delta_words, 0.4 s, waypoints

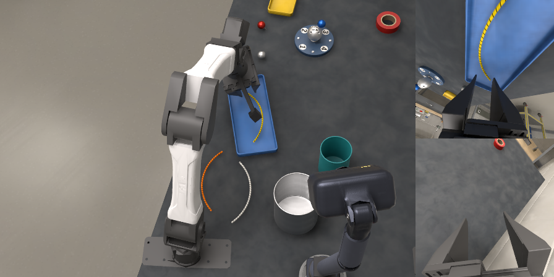R 488 1327 800, -11 73 68, 67 -45 59, 75. L -4 1430 1009, 17 90 40, -96 24 -13, 33. Camera 2264, -6 85 52, 100 7 0

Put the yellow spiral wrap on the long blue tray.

L left 1 up 18 near 4 tipaway 0
